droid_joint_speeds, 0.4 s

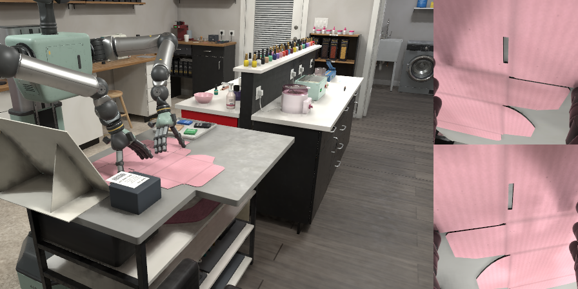R joints 103 38 -119 108 -50 -9 67, 577 -142 30, 31 18 -93, -3 98 18, 126, tips 0 -75 145, 23 74 147, 0 74 147, -23 74 147. L joints 100 32 -116 105 -49 -14 65, 593 87 29, 37 -21 -91, 12 98 -18, 126, tips 0 77 145, 23 -74 147, 0 -74 147, -23 -74 147. Torso joints 666. Base. Camera 1394 -1099 588, -42 84 -36, 89 45 1

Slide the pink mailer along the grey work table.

[0.02, 0.02, 0.00, 0.05, -0.01, -0.02, 0.02, 0.00, 0.000, 0.000, 0.000, 0.000, 0.000, 0.000, 0.000, 0.000, 0.000, 0.000, 0.000, 0.000, 0.01, 0.01, 0.00, 0.05, -0.01, -0.04, 0.04, 0.00, 0.000, 0.000, 0.000, 0.000, 0.000, 0.000, 0.000, 0.000, 0.000, 0.000, 0.000, 0.000, 0.000, -0.043, 0.000, 0.000]
